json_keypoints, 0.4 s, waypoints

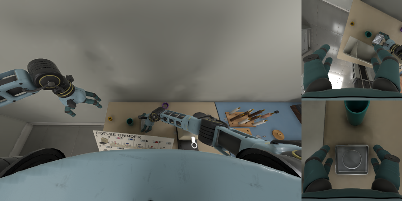R 358 48 772, 0 43 -90, 100 1 0, 101, tips 19 -59 131, 19 58 131, -19 59 131, -19 -59 131. L 333 298 1125, 0 0 -100, 34 -94 0, 102, tips 19 59 131, 19 -59 131, -19 -59 131, -19 59 131. Base. Head 0 62. Camera 117 2 1591, 47 0 -88, 0 -100 0
{"right": {"points": [358.3, -3.6, 880.3, 297.2, 47.3, 771.9, 418.5, 48.0, 771.7], "thumb": [18.5, -59.1, 131.2], "index": [18.6, 58.5, 131.3], "middle": [-18.6, 58.6, 131.1], "ring": [-18.6, -58.5, 131.4]}, "left": {"points": [332.3, 298.6, 1245.0, 353.4, 240.7, 1125.2, 312.2, 355.8, 1124.8], "thumb": [18.9, 59.4, 131.2], "index": [18.6, -59.1, 131.0], "middle": [-18.6, -59.1, 131.2], "ring": [-18.6, 58.9, 131.3]}, "base": [0.0, 0.0, 0.000], "head": [-0.001, 1.080]}

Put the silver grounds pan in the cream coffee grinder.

{"right": {"points": [358.1, -3.9, 873.4, 297.1, 46.9, 764.7, 418.7, 47.4, 764.8], "thumb": [18.5, -58.6, 131.2], "index": [18.6, 58.8, 131.2], "middle": [-18.6, 58.9, 131.2], "ring": [-18.6, -58.0, 131.2]}, "left": {"points": [332.5, 298.4, 1244.9, 353.4, 240.7, 1125.1, 312.3, 355.7, 1124.8], "ring": [-18.6, 58.8, 131.3]}, "base": [-0.1, 0.0, 0.000], "head": [-0.003, 1.080]}
